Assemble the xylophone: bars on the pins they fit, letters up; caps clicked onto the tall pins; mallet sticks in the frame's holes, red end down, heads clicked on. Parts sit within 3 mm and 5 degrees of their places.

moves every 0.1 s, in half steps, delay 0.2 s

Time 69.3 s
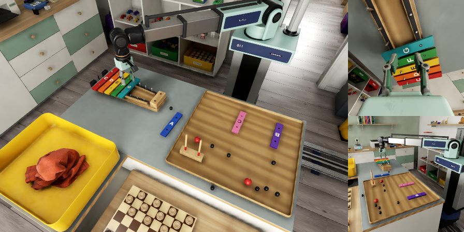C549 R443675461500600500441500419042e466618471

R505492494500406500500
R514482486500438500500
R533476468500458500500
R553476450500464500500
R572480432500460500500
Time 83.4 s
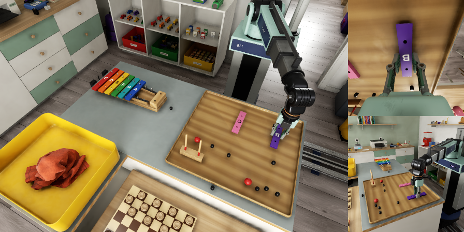C549 R619693389500600500587500451029e620634414

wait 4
R500484500
R496468502500502500500
R481450508500510500500
R463444514500520500500
R441446522500534500500
R426456528500542500500
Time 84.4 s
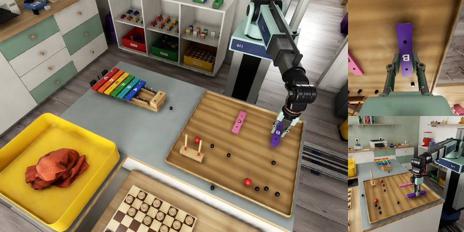C549 R617686390500600500585500448029e618629415

R418466532500548500500
R414474534500550500500
R413478533500552500500
R413482533500552500500
R411484534500552500500
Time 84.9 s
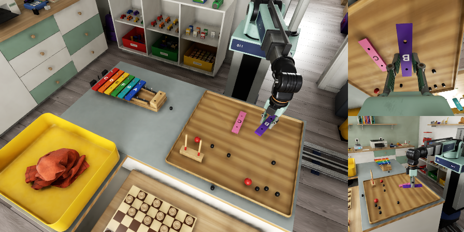C549 R599679397500600500562500421029e605623421

R411486534502552501500
R410488536502552501500
R410488536502552501500
R410490536500552500500
R411490534500552500500
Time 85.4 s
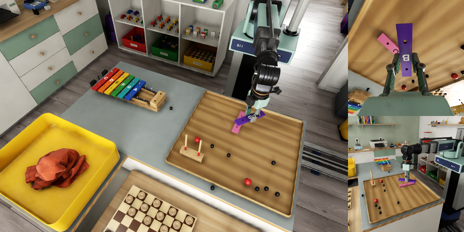C549 R581676404500600500530500404029e590620427

R410492533500550500500
R410492533502550501500
R409494535502550501500
R409494535500552503500
R410494536499552502500
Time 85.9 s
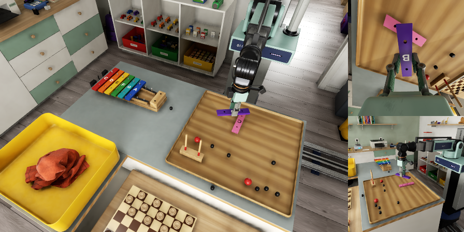C549 R565675410501600500498500400029e575619433

R410494536500552500500
R411494534500552500500
R410496533502552501500
R410496533502552501500
R409496535502550501500
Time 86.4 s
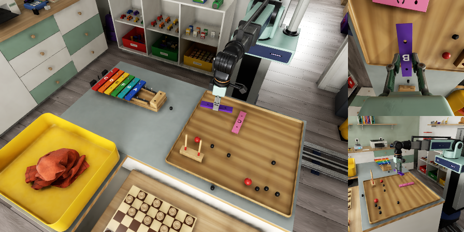C549 R547674417501600500462500407029e560618439

R410496536500550500500
R410496536500550500500
R410496536500552500500
R409498535502552501500
R409498535502552501500
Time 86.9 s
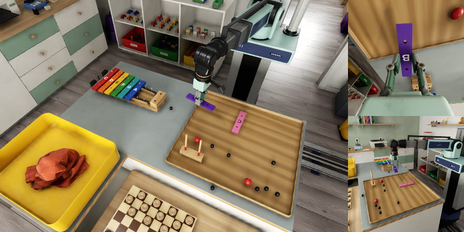C549 R527673425501600500430500429029e544617444

R409498535500552503500
R411498534499552502500
R411498534499552502500
R410498536500552500500
R409498535502550501500
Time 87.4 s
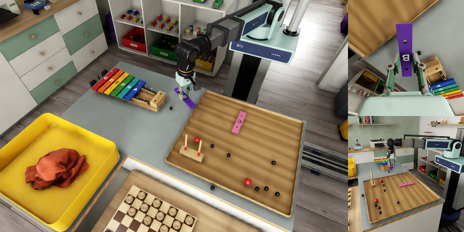C549 R511672432500600500411500455029e529617449

R409498535502550501500
R409500535502552501500
R410500536500552500500
R410502536500552500500
R410502536500552500500
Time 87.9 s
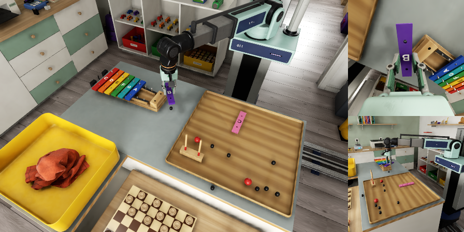C549 R491672439500600500400500493029e512617454

R410502533500550500500
R410504533500550500500
R410504533500550500500
R413508533502550501500
R418510532502546501500
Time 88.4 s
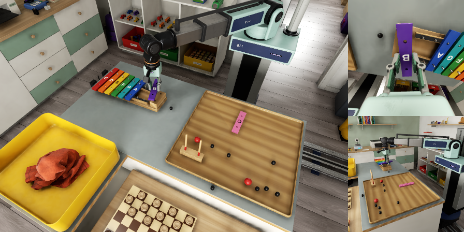C549 R475673446501600500403501525029e495617459

R430514526502536501500
R444516522500524500500
R463514514499514502500
R481512508
hold
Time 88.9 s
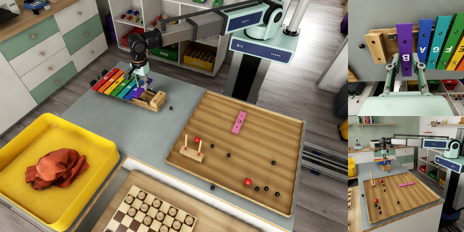C549 R461676451500600500412500548029e483619463

hold
hold
R500500500
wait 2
R500506500
R500512500500498500500
R500518500
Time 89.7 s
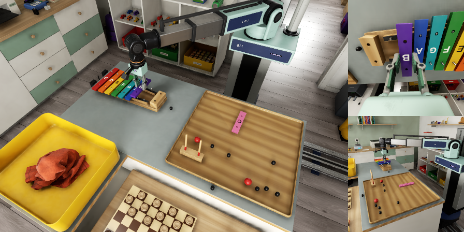C549 R461677451500600500412500548029e482620464

R500522500
R500524500
R500526500
R500524500
R500520500
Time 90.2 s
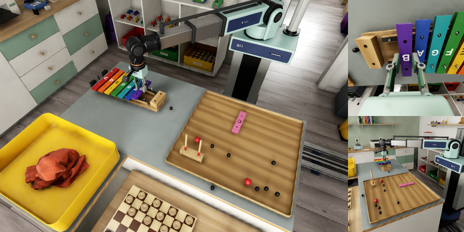C549 R461681451500600500412500547029e482624464

hold
hold
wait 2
R500500500500500500510
hold
hold
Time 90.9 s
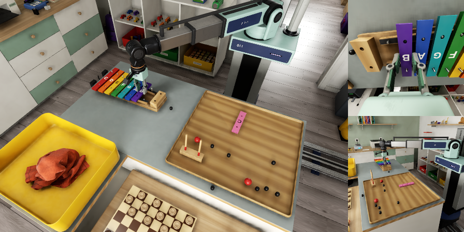C549 R461683451500600500412500547029e482626464

hold
hold
hold
R500484500
R500466500
R500452500
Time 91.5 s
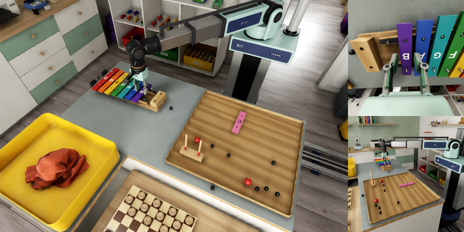C549 R461683451500600500412500547039e482626464

R500450500501494498503
R500464500500470500500
R500478500500438500500
R500492500500404500500
R500498500500380500500
